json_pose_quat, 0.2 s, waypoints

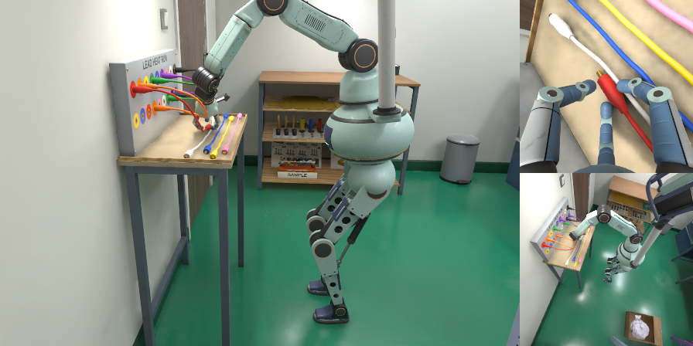R 550 -28 848, 11 -61 -79, -11 78 -62, 33, tips 0 -25 146, 22 12 147, -21 12 147. Base. Camera 273 1530 1245, 4 -93 -36, -100 -4 1
{"arm": {"position": [0.550, -0.028, 0.848], "rotation": [0.037, -0.069, 0.943, -0.325], "gripper": 0.033, "thumb": [0.000, -0.025, 0.146], "index": [0.022, 0.012, 0.147], "middle": [-0.021, 0.012, 0.147]}, "base": [0.000, 0.000, 0.000]}

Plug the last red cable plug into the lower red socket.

{"arm": {"position": [0.551, -0.028, 0.842], "rotation": [0.038, -0.070, 0.942, -0.325], "index": [0.022, 0.013, 0.147]}}
